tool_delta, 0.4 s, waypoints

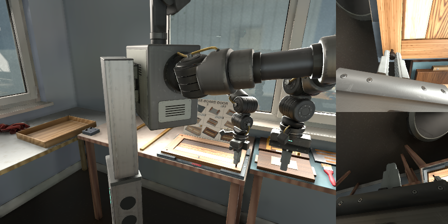R 398 381 596, 0 100 0, -84 0 54, 0. L 342 525 869, -1 100 0, 67 0 74, 14. Base. Camera 593, 0 30 95, 100 0 0

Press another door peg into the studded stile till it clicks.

R500500500500500500501 L500499519500499500486 B500500500
